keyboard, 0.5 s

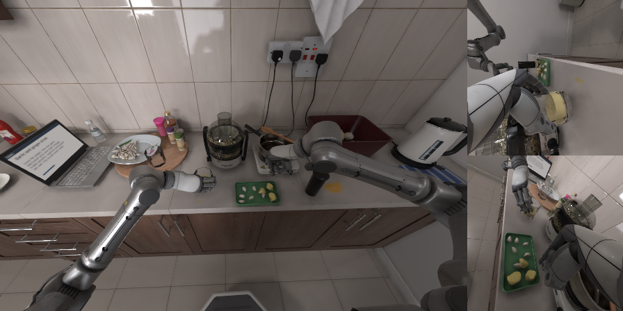R 157 468 399, 0 100 0, -85 0 53, 0, tips 22 47 87, 19 51 134, 6 47 80, -11 44 71. L -133 534 410, 24 65 73, -95 0 31, 69, tips 12 -9 134, 25 -93 136, 7 -96 135, -11 -96 131. Base. Head -3 43. Camera 600, 0 68 73, 100 0 0

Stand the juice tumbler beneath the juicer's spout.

L> d42 f8 w39 q2 x15 thumb 0 0 -1
